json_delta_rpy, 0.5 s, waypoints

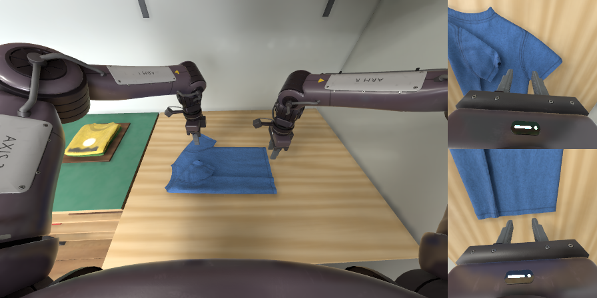R 513 -198 894, 0 0 -100, 100 -1 0, 40. L 589 117 894, 0 0 -100, 100 -1 0, 40. Base. Head 0 50. Camera 128 2 1370, 64 0 -77, 0 -100 0

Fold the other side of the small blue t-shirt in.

{"right": {"position": {"x": 2.4, "y": -2.3, "z": -2.0}, "rotation": {"roll": 0.1, "pitch": 0.2, "yaw": 0.0}}, "left": {"position": {"x": 2.7, "y": -2.8, "z": -1.3}, "rotation": {"roll": 0.2, "pitch": 1.1, "yaw": -0.1}}, "base": {"forward": 61.1, "left": -20.4, "turn_left": 0.0}}
